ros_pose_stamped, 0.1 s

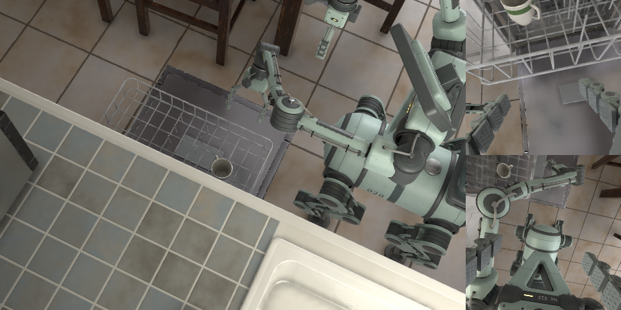R 404 51 1077, 0 0 -100, 0 -100 0, 116. L 587 99 545, 0 62 -78, 100 0 1, 104. Camera 329 982 2378, 11 -37 -92, -90 -43 6
right_pose: {position: {x: 0.4042, y: 0.0512, z: 1.0769}, orientation: {x: -1.000, y: 0.000, z: 0.000, w: 0.000}}
right_gripper: {position: 0.1160}
left_pose: {position: {x: 0.5868, y: 0.0990, z: 0.5455}, orientation: {x: -0.666, y: -0.669, z: -0.234, w: 0.230}}
left_gripper: {position: 0.1042}

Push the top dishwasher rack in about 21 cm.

right_pose: {position: {x: 0.4043, y: 0.0513, z: 1.0769}, orientation: {x: -1.000, y: 0.000, z: 0.000, w: 0.000}}
left_pose: {position: {x: 0.5874, y: 0.1055, z: 0.5455}, orientation: {x: -0.666, y: -0.670, z: -0.234, w: 0.229}}
